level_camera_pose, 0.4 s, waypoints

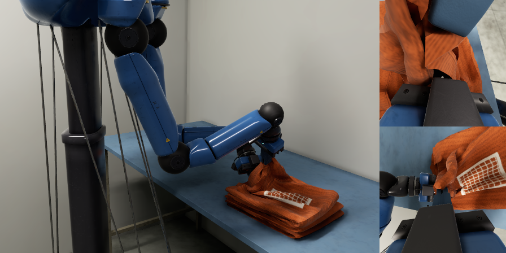R 270 452 1252, 9 84 54, 61 38 -69, 3. L 255 568 1265, 26 70 -67, -93 0 -36, 3. Base. Camera 1435, 0 26 97, 100 -1 0
R567613563509584554561538431003 L564642566526570433407500464003 B500500500

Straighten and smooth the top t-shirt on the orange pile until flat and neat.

R568613563509584554561538431000 L563641568526570433407500464022
